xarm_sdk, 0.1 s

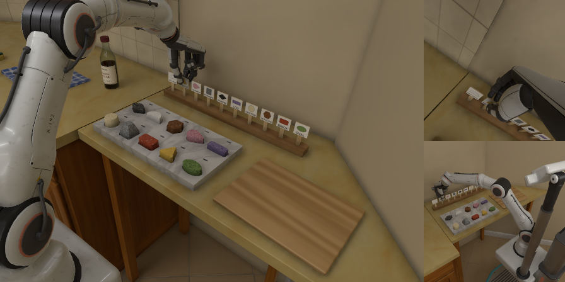R 811 248 98, 5 0 -100, 100 -3 5, 15, tips 22 48 177, 34 84 178, 9 85 178, -14 57 94, -30 56 85. Base. Camera -27 -471 604, 67 46 -58, 59 -80 4
arm.set_servo_cartesian([811.1, 247.9, 98.5, 177.1, 0.1, 88.2])
arm.set_gripper_position(96)
arm.move_thumb(21.8, 47.9, 176.8)
arm.move_index(33.6, 84.3, 178.0)
arm.move_middle(8.8, 84.9, 178.0)
arm.move_ring(-13.8, 57.5, 93.8)
arm.move_little(-29.9, 55.9, 84.6)
base.move(0.0, 0.0, 0.0)

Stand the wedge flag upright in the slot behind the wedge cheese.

arm.set_servo_cartesian([811.9, 247.6, 91.1, 176.7, -0.1, 87.7])
arm.set_gripper_position(38)
arm.move_thumb(21.7, 52.4, 176.8)
arm.move_index(33.6, 79.7, 178.0)
arm.move_middle(8.8, 80.3, 178.0)
arm.move_ring(-13.8, 57.7, 93.9)
arm.move_little(-29.8, 56.0, 84.2)
base.move(-0.1, -0.1, 0.0)
